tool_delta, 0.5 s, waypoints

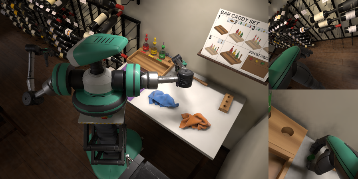R 368 1146 1184, -1 100 1, 67 0 74, 30, tips 15 24 124, 24 69 125, 6 69 125, -10 41 66, -22 39 60. L -659 966 1109, 0 100 0, -3 0 -100, 96, tips 15 12 123, 21 -106 124, 4 -106 125, -13 -107 122, -28 -104 102. Base. Camera 1169, -1 77 64, 100 1 0

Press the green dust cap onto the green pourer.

R500500500500500500486t500509500i500493500m500493500r500500500l500500500 L500500500 B500500500
